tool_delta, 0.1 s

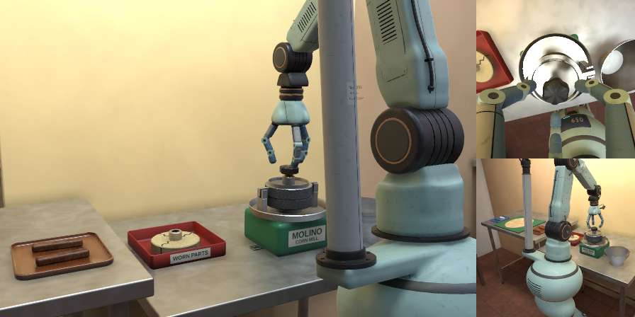R 131 211 1172, 0 100 0, 95 0 -31, 66, tips 0 -41 147, 35 20 147, -35 20 147. Base. Camera 1232, 0 18 98, 100 -1 0

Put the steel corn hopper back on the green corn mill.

R506509481499500490554t500470500i526515500m473515500 B500500500
